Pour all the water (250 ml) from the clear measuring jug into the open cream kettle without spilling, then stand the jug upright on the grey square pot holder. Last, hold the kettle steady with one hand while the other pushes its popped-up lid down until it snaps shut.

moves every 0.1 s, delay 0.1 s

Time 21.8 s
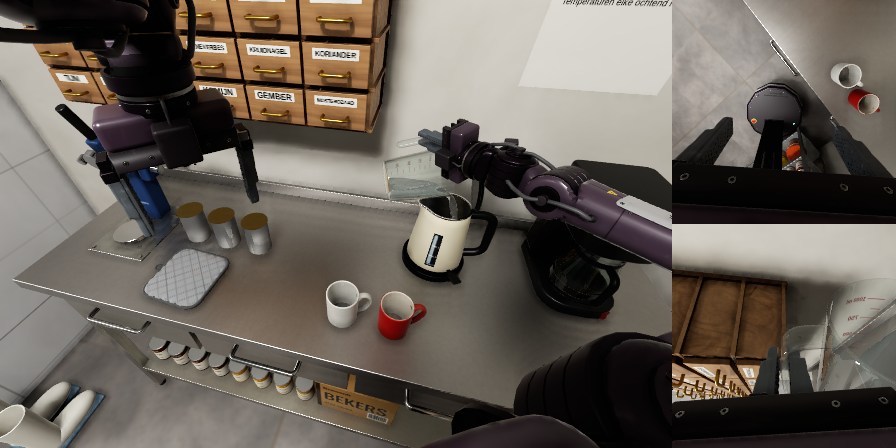C542 R548571406451509587520598501010e620558279 L461556318500600500585500553110e449484230

R508496498500500506500
R508496498500500507500
R509495498500500508500
R511495498500500508500
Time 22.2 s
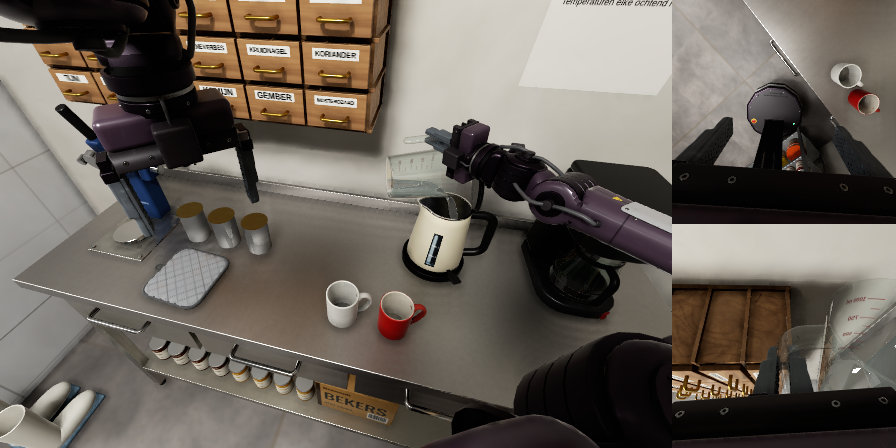C542 R551570406450504587510600501010e621559278 L461556318500600500585500553110e449484230

R512496498500500508500
R512497498500500508500
R511496498500500508500
R510496498500500508500
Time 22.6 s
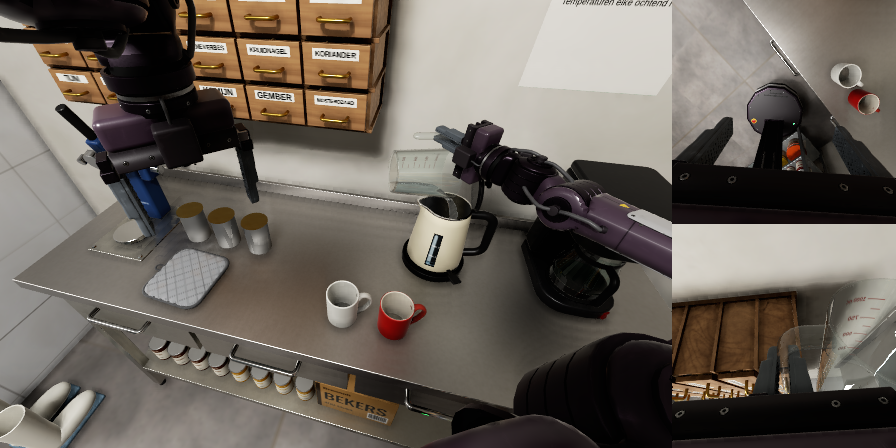C542 R556569406450499586498600500009e621560275 L461556318500600500585500553110e449484230

R508497499500501507500
R506497499500501505500
R504498498500500503500
hold
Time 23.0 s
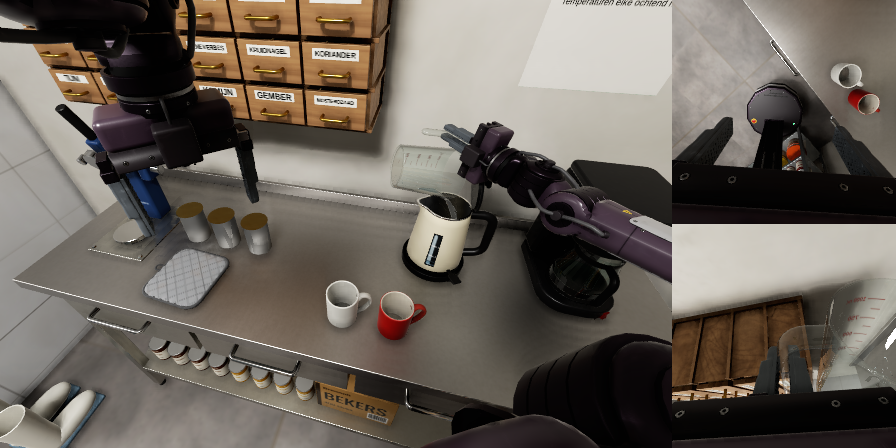C542 R560568406451494587487599499009e621561275 L461556318500600500585500553110e449484231

hold
hold
hold
hold
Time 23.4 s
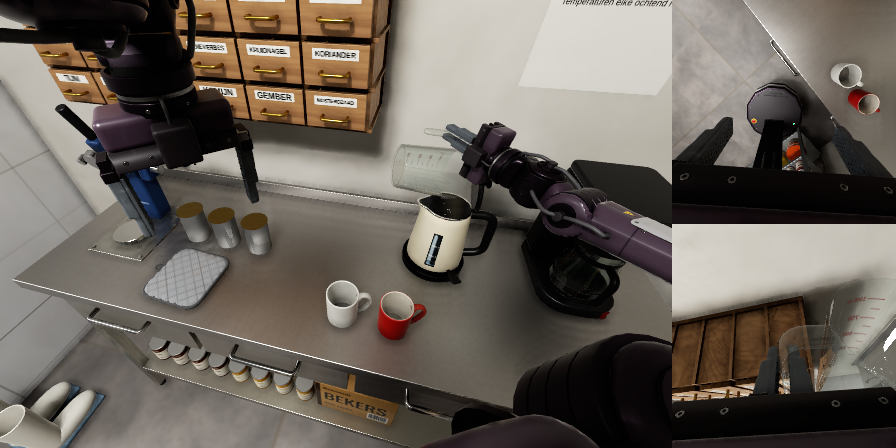C542 R561568406451494587486599500009e621561274 L461556318500600500585500553110e449484231

hold
hold
hold
hold
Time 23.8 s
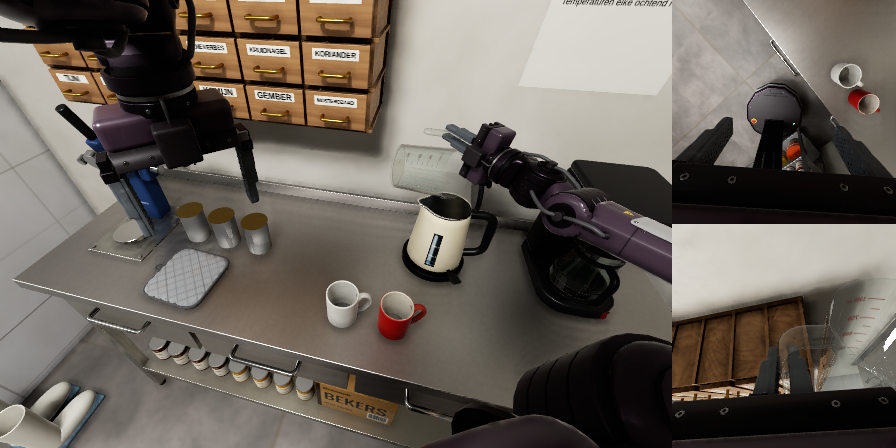C542 R561568406451494587487599499009e621561274 L461556318500600500585500553110e449484231

hold
hold
R494498496501499499500
R486498494502498497500
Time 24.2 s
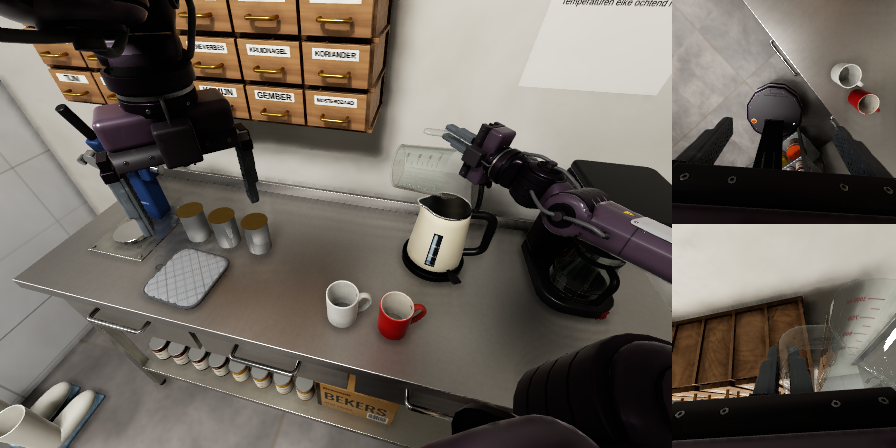C542 R561568406451494587487599499009e621561274 L461556318500600500585500553110e449484231

R476498491503497493500e499501505
R466499488504495490500
R457500485505493489500
R451503483506492487500
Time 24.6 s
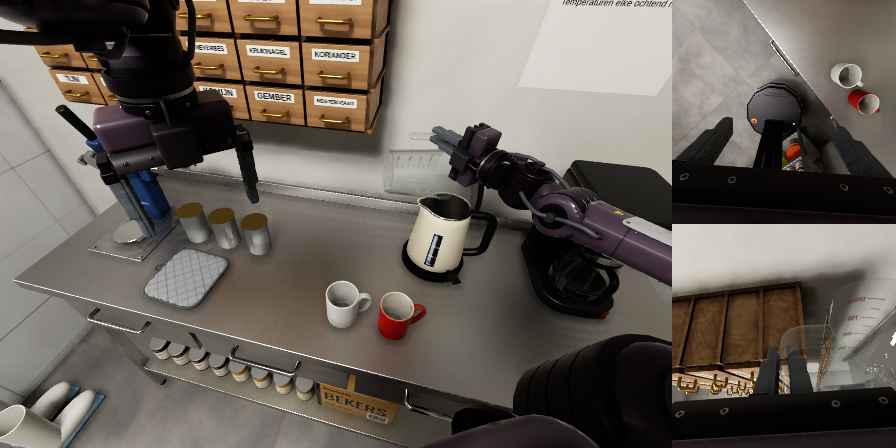C542 R551569403446495584497600503009e621561276 L461556318500600500585500553110e449484231

R448506483507492486500
R449509484507492486500
R449511485507491487500e493497525
R449512486508491487500e491498528
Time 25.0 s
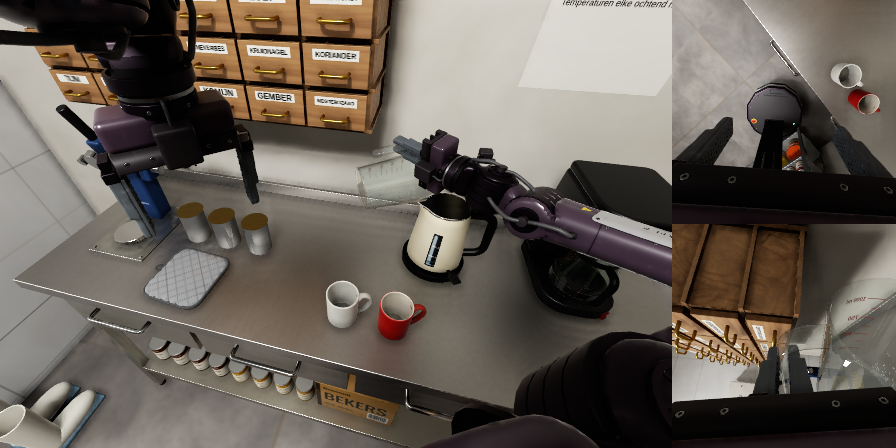C542 R529572396436500577516598514009e619558283 L461556318500600500585500553110e449484231

R450514486508491487500e489497530
R451517485508492488500
R451518486508492488500
R451518487508491488500
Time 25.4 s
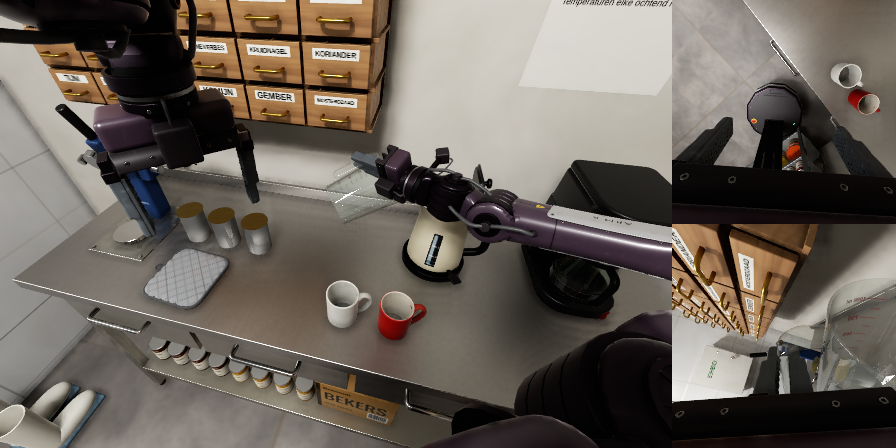C542 R507578390427504568532590529009e615556296 L461556318500600500585500553110e449484230

R452518487508491489500
R453519487508492489500
R453520488509492489500
R452520488509492489500e468498535
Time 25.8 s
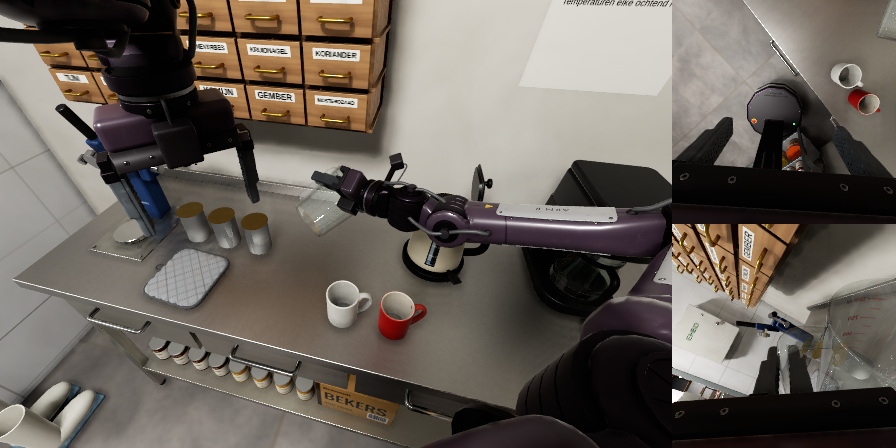C542 R486587385420510559542579545009e605555310 L461556318500600500585500553110e449484230

R452521487508493490500e465497532
R453520488508493490500
R453521487508492490500
R453519487508492491500
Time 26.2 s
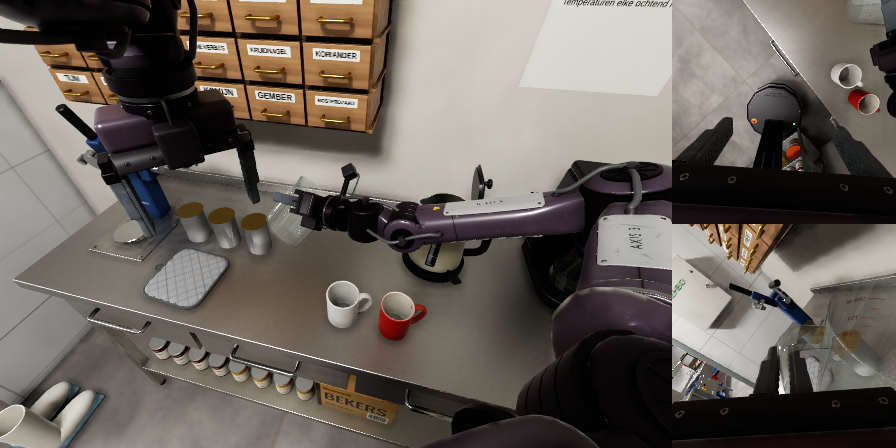C542 R465597380415516550547565560009e590555324 L461556318500600500585500553110e449484230

R453519487508492491500
R453519487509493491500e455501519
R453519487509493491500
R453518487508493491500
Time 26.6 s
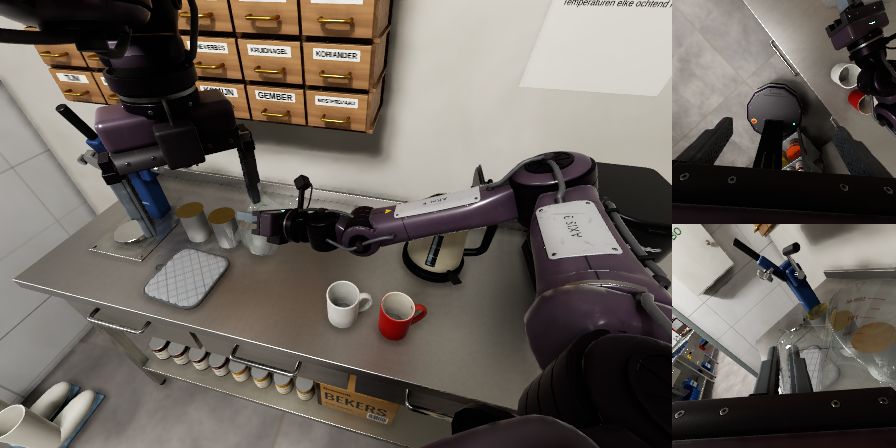C542 R442608374412522541547548574009e567557334 L462556318500600500585500553110e450484230

R453518487508493491500
R453518487508492491500
R453518486508492491500e448503503
R454518486508493491500
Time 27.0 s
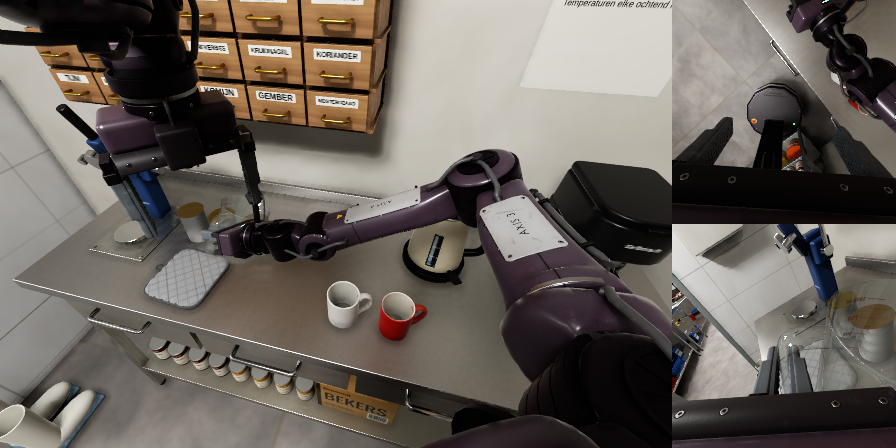C542 R423616370411528535543534583009e552559337 L462556318500600500585500553110e450484230

R454518486509493491500
R454519486509492491500
R456521486509492491500
R459524487509493491500
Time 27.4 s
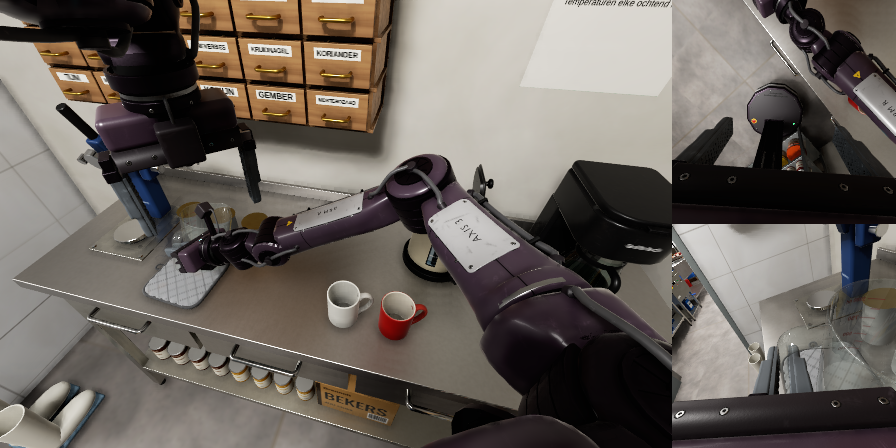C542 R403624364411536528536518592009e530561334 L462556318500600500585500553110e450484230

R465527489509493491500
R472528491508493491500
R482526494507495493500
R491523496505497495500
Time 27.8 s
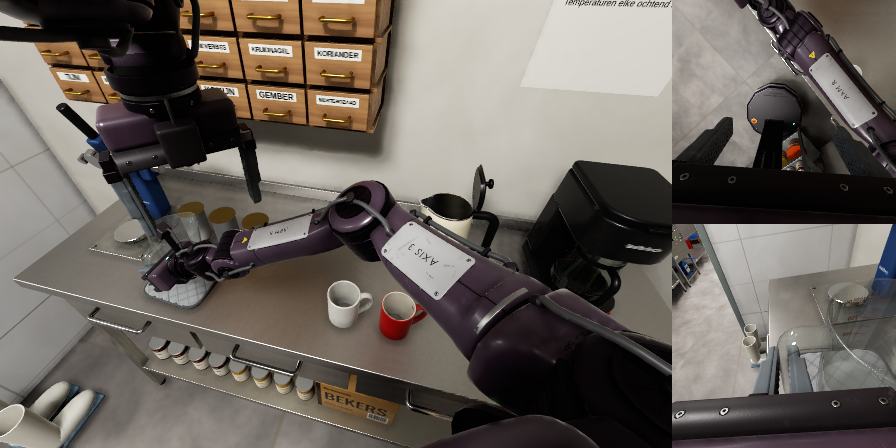C542 R385637359413544522525500597009e509569323 L462556318500600500585500553110e451484230

R497517498503498498500
R501511499
R503507499
R502503500
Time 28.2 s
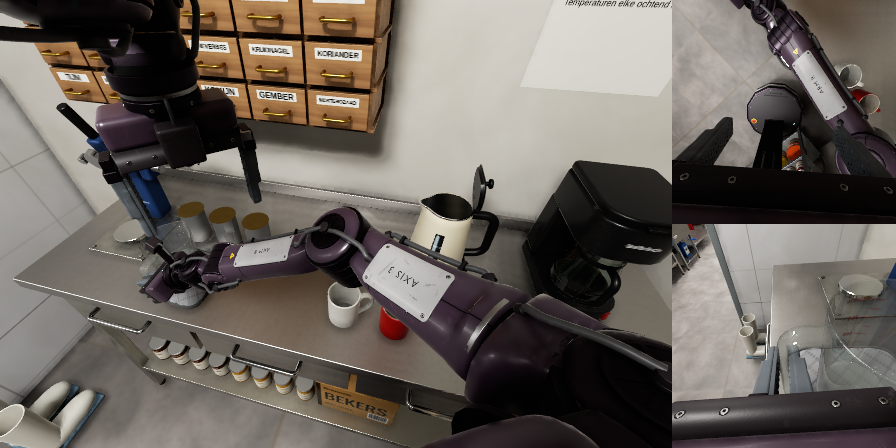C542 R383644358414546521522497597009e505574320 L462556318500600500585500553110e451484230

R501501499501500499500
hold
hold
hold
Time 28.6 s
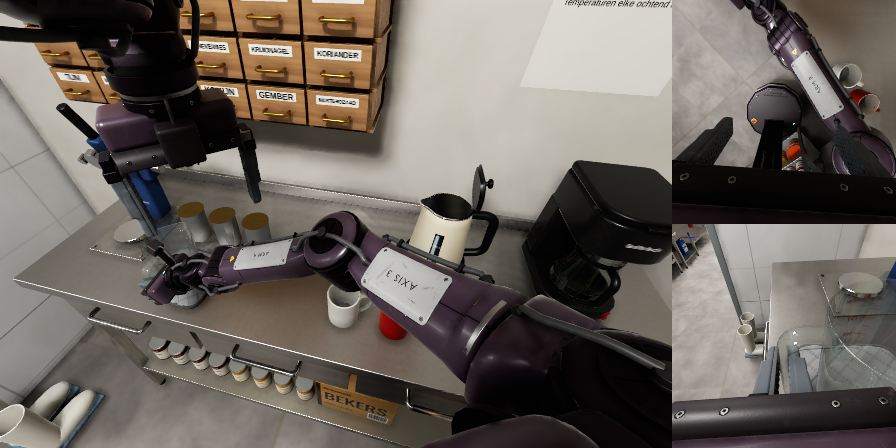C542 R383645358414546522522495597009e505574319 L462556318500600500585500553110e450484230

hold
hold
hold
hold
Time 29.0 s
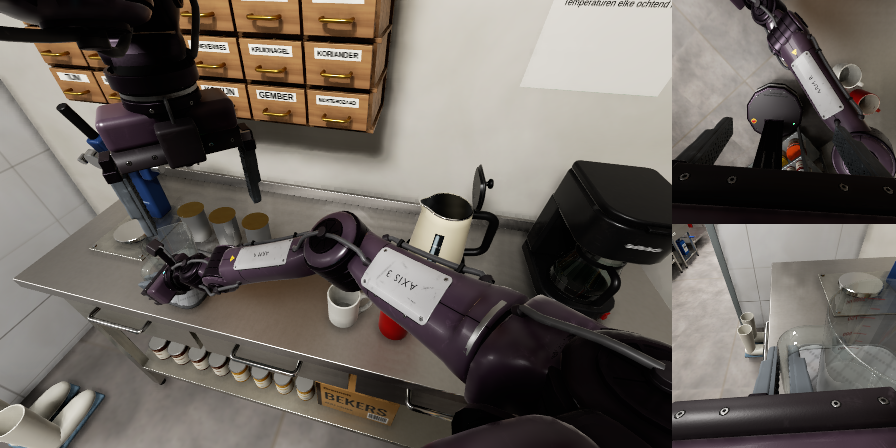C542 R383645358414546522522495597009e505574319 L462556318500600500585500553110e450484230

R501499499499501500529
hold
R502500498
R502500498
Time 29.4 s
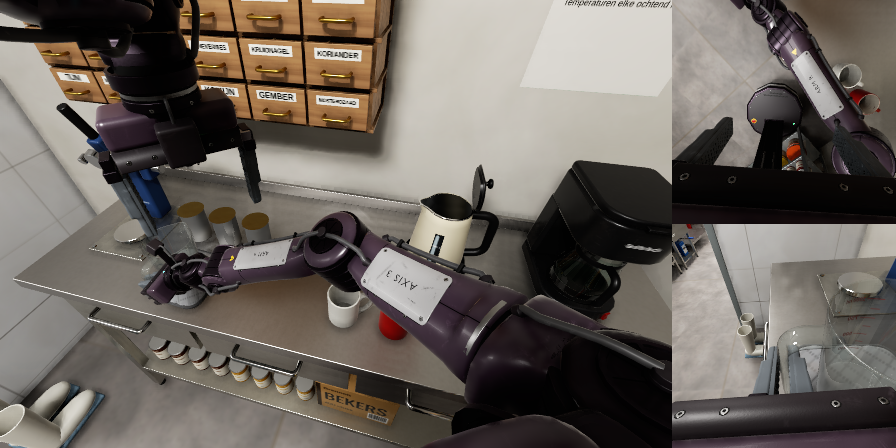C542 R383645358414546522523496597009e505574319 L462556318500600500585500553110e450484230

hold
hold
R501498498
R505496497
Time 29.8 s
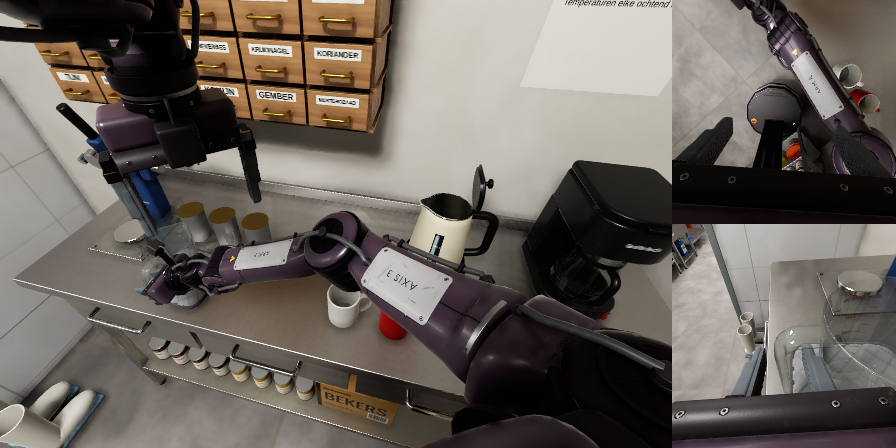C542 R383646358414547522523496597038e505574319 L462556318500600500585500553110e450484230

R510493496
R516489495
R522485494499501501500e520482517
R529479493497503502500e528478520
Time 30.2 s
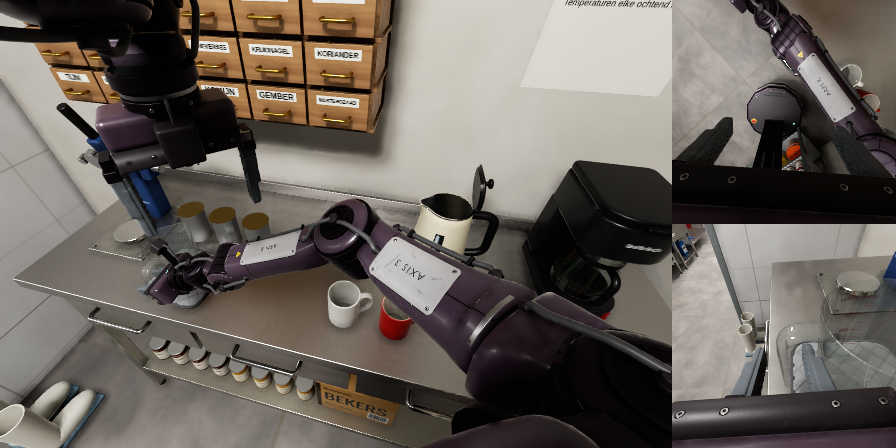C542 R387643357414547522523496597038e510571324 L462556318500600500585500553110e451484230

R534475493495505503540e535478520
R538472495493507505540e539481518
R542472497491510506540
R545476499491511506540
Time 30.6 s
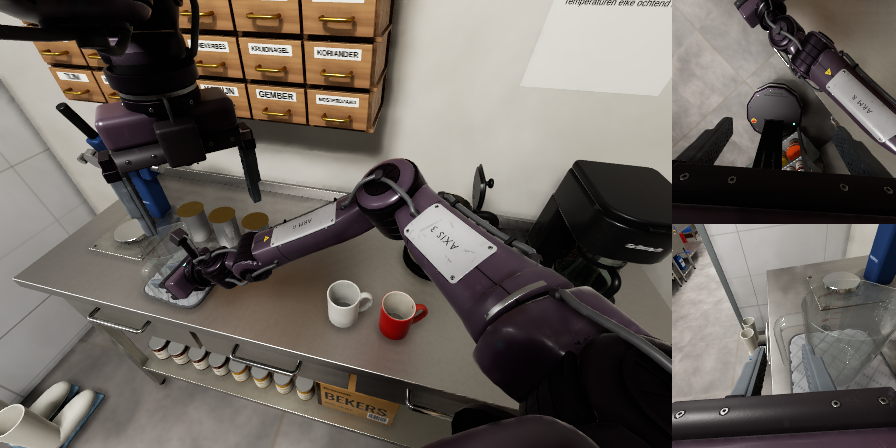C542 R402633355414544526531504595039e525560333 L462556318500600500585500553110e450484230

R548482500491512505528
R550487501492513504500
R551491501493513504500e542496501
R552496501494513504500
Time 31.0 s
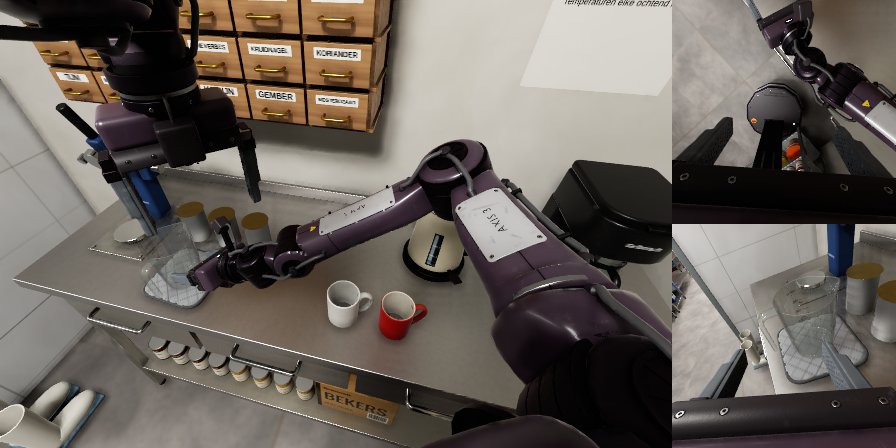C542 R423625356417542535547519586082e546556337 L462556318500600500585500553110e450484230

R553500501496513503500
R553503501496513502500e543508491
R553503500496513502500e543511488
R554505500497512501500e542509485
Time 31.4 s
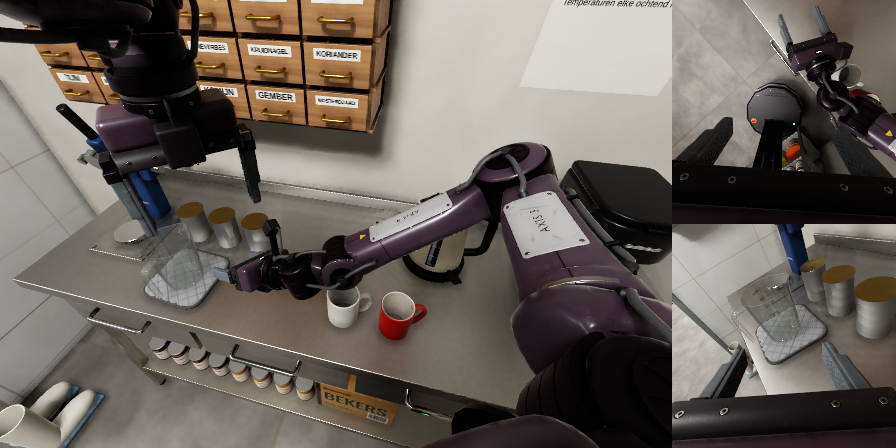C542 R446625357423542548561528574082e566557335 L462556318500600500585500553110e450484230

R553505499498512501500e542510481
R553505499499513501500e539510479
R553506499499513501500e535507478
R553505499499512502500e534507475
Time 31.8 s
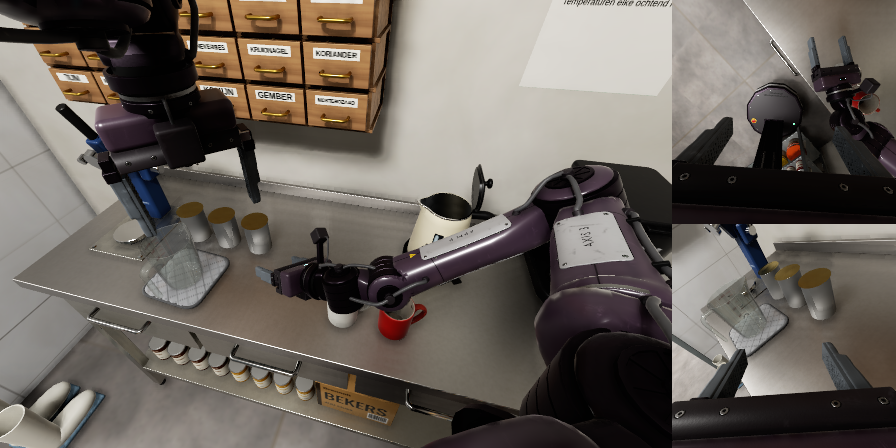C542 R469627357433543560574532560082e585560327 L462556318500600500585500553110e449484230

R553505500499512501500
R554505500499513501500
R553504500500513501500
R554504500500512501500
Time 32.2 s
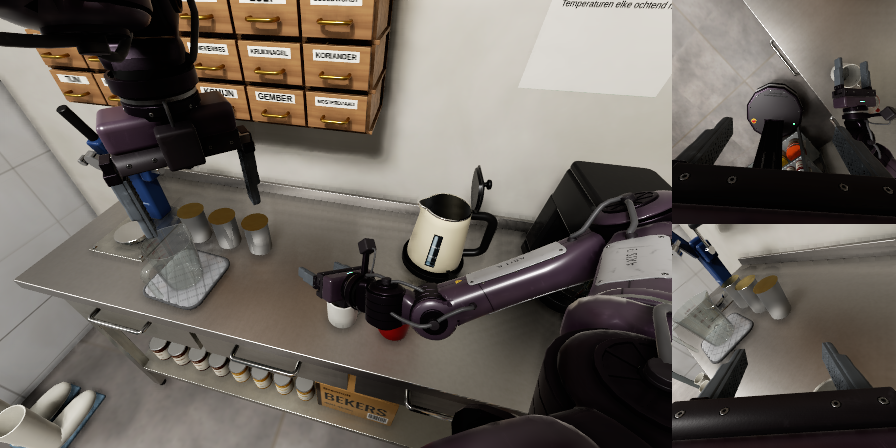C542 R493630358444543571583535544082e600562316 L462557318500600500585500553110e449484231

R554503500500512502500
R554502501500512502500
R554501502501513502500
R554501503501513502500
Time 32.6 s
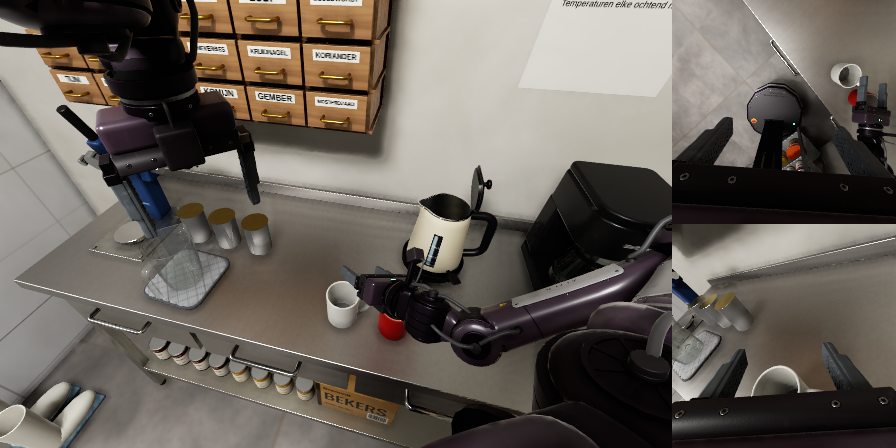C542 R517632360457542580589537528082e610558304 L461557318500600500585500553110e449484231

R553500504500512502500
R554499505500513502500
R554499505501513502500
R554498507501513503500
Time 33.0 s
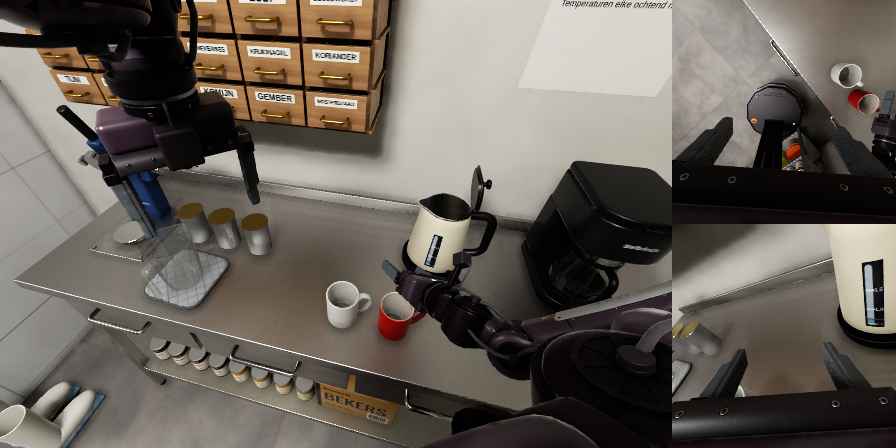C542 R544632363474540588591540508082e617551291 L461557318500600500585500553110e449484231

R554497509501513504500
R553497511501514504500
R553497512501514504500
R552498515502515506500
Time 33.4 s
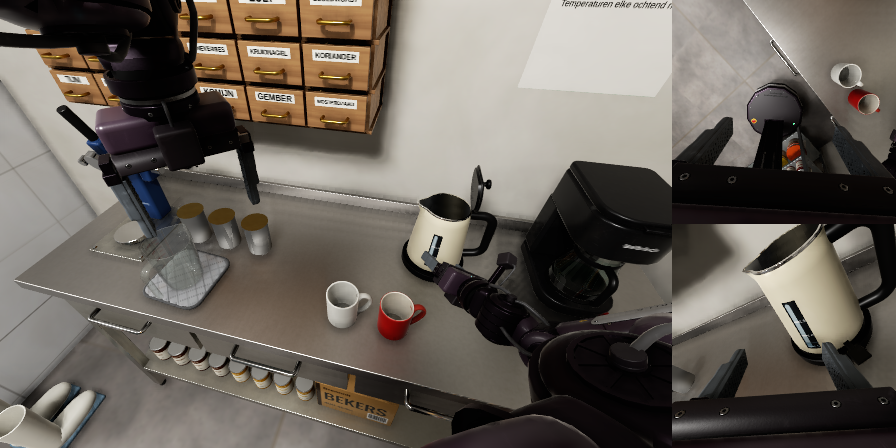C542 R565631367488538591589545493082e618546285 L461557318500600500585500553110e449484231

R550499517502516507500
R547502521502517508500e501505498
R544506522503517510500e500510504
R536509521503516510500
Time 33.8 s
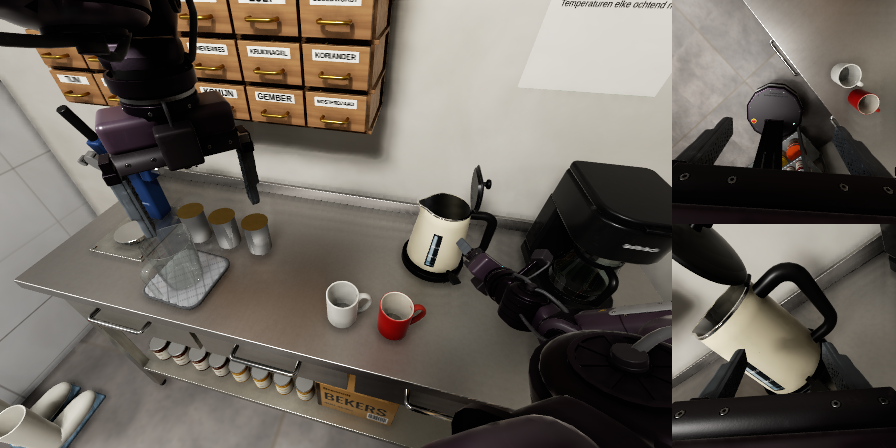C542 R587631376506536593580555474082e619545282 L461556318500600500585500553110e449484231

R527510518502514509500
R517510513502511507500
R509507508502507505500
R503503502
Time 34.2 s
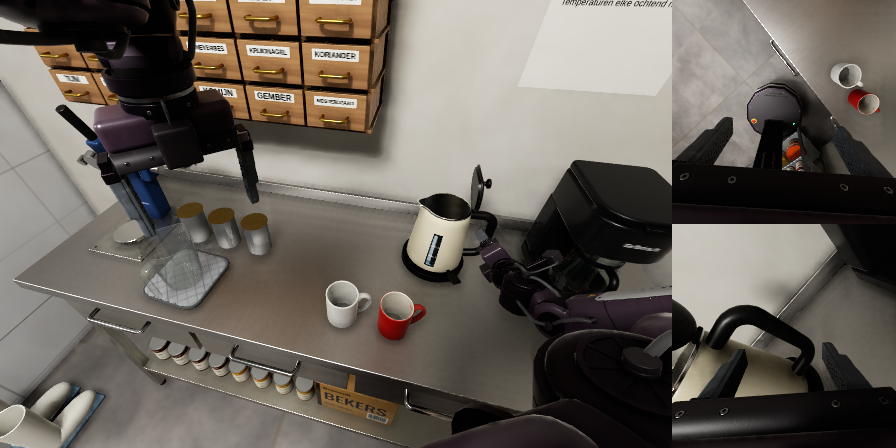C542 R600636385520534592564566461082e618549287 L461556318500600500585500553110e449484231

R501500499500501500500
hold
R499498498
R499499499
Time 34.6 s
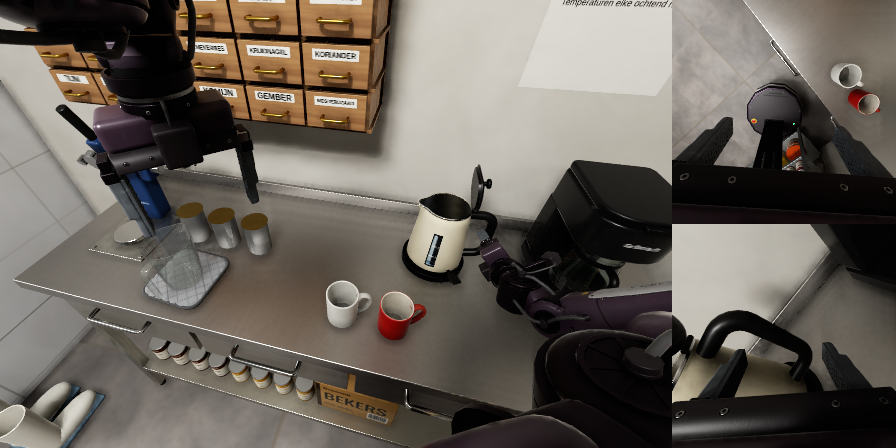C542 R601637386522534591562568460082e617550289 L461556318500600500585500553110e449484231

R500499502502500500500
R501500507504500499500
R503501512506500498500
R504502516507500498500
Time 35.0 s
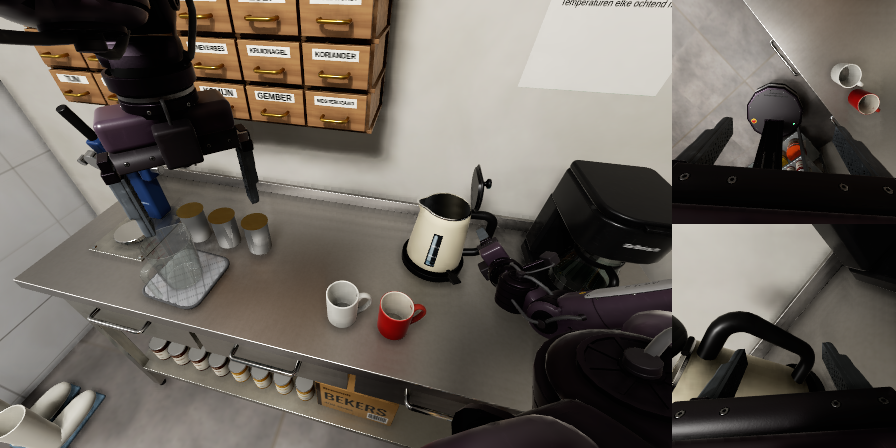C542 R601637388522531592562568462082e616551291 L461556318500600500585500553110e449484231

R505502519507500498500
R505502519506500499500
R504501517505500499500
R504501514503500499500
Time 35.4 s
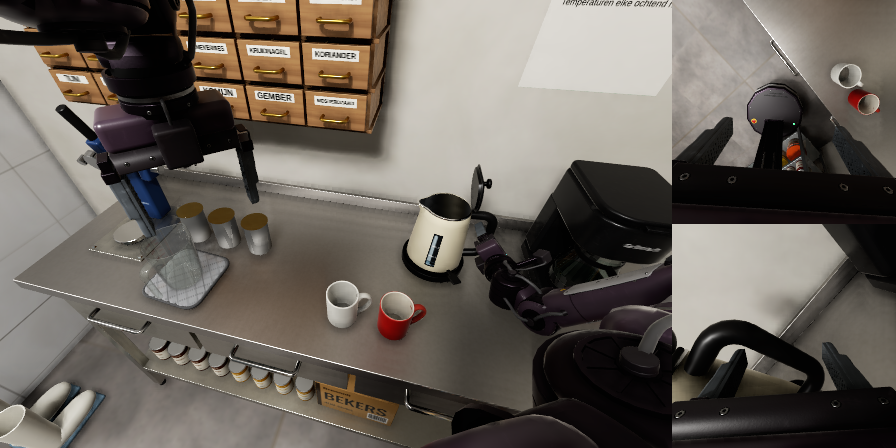C542 R603639396523522595564570469082e612556300 L461556318500600500585500553110e449484231

R503501510502500499500
R501500506
R500499501501500500500
R500498499
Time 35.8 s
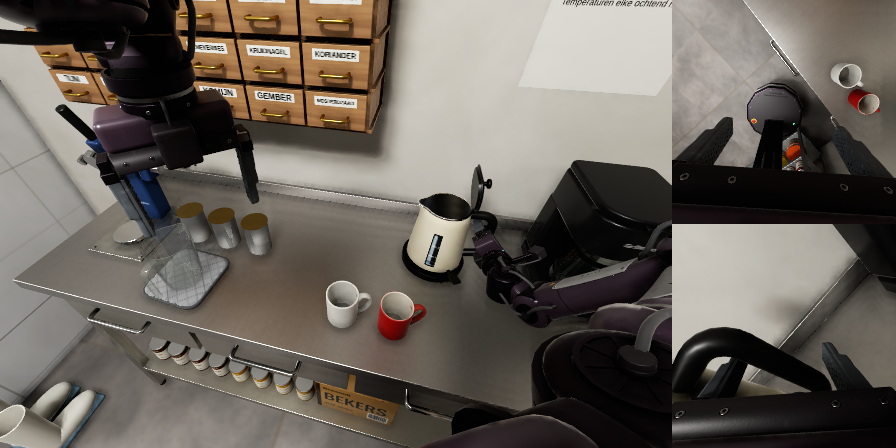C542 R605640402523518596565571471082e609559304 L461556318500600500585500553110e449484230

hold
R499499498500500500476
hold
hold
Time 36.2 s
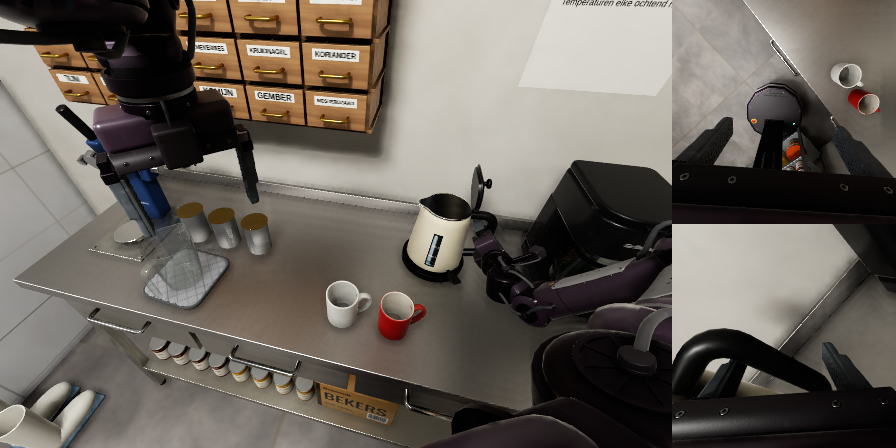C542 R605640402523517596564571472082e609559304 L461556318500600500585500553110e449484231

hold
R500498499
hold
hold
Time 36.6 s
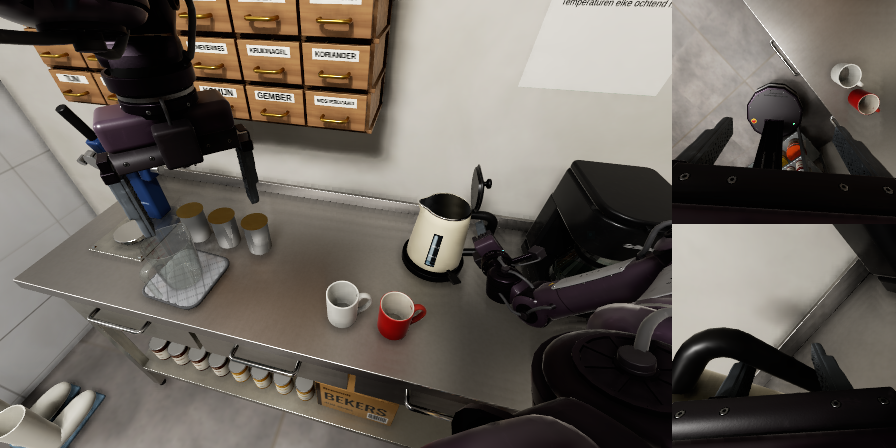C542 R605640402523518596565571471059e609559304 L461556318500600500585500553110e449484231

R499497499
R499495499501500501500
R498492499501500503500
R497489499
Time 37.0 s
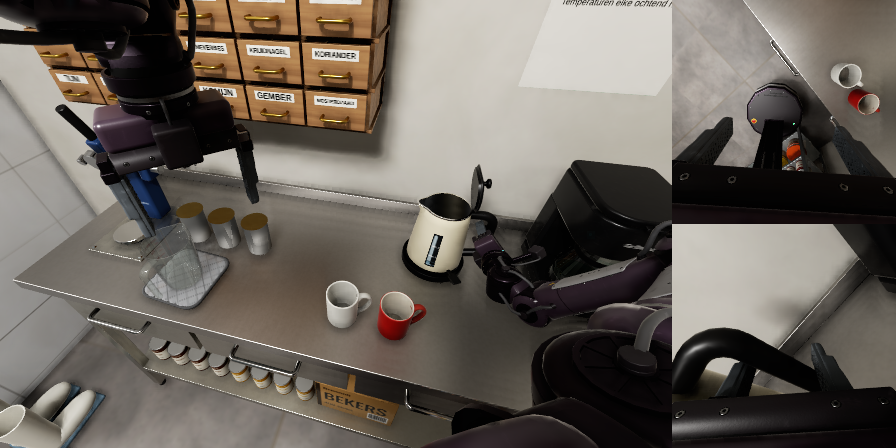C542 R605640402523518596565571472059e609559304 L461556318500600500585500553110e449484230

R497484499502500504500
R497479499
R497475499503501505496
R498473498
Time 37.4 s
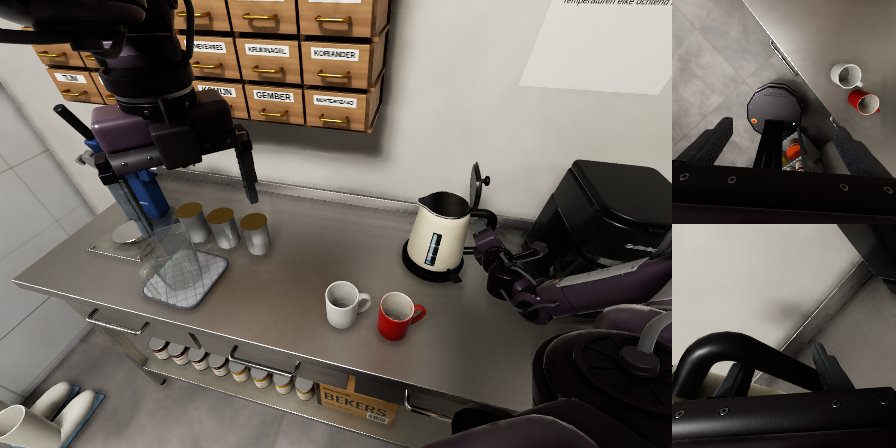C542 R604636401523518596565570471061e611557300 L461556317500600500585500553110e448484229

R498473497503500507500e507488488
R498476497e505490490
R498483497e503493494
R498487499
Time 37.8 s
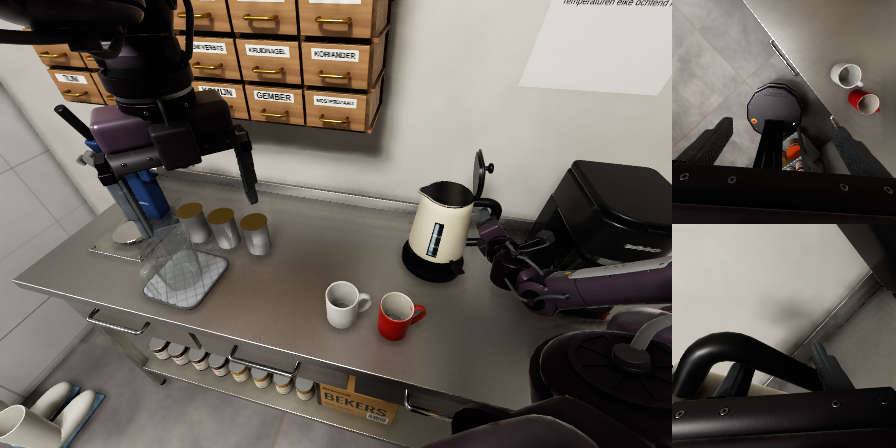C542 R604628401523518595565570471061e614553295 L461556317500600500585500553110e448484229

R499491498
hold
hold
R497494497
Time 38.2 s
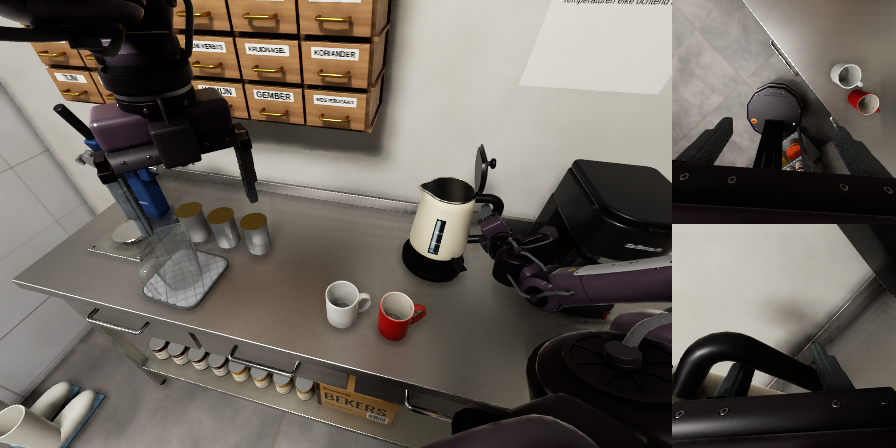C542 R604625401523518596565571471061e614551294 L461556317500600500585500553110e448484229

R494493496
R489492496502499507500
R483490495502497507500
R477487494503496508500
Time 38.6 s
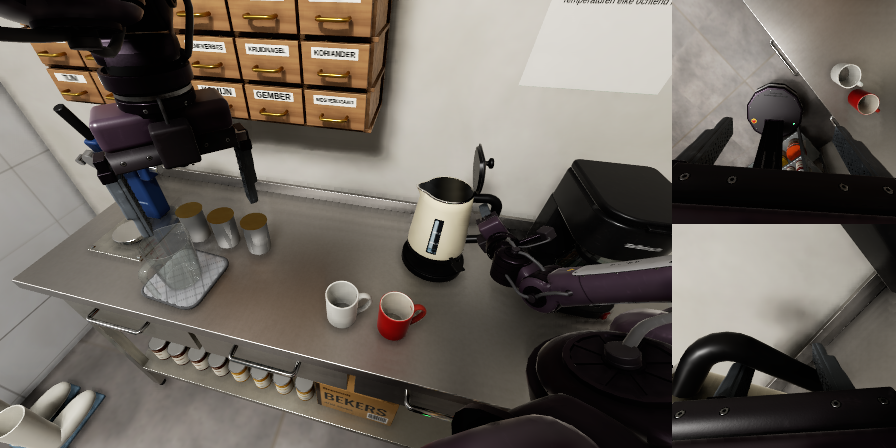C542 R601625401523518596564571471061e614551294 L461556317500600500585500553110e448484229

R469486493504496509500
R463484492503495508500 L499499497501500500460
R457483491502494507500 L502500500502497499460
R454481490503493506500 L506500504503494497460
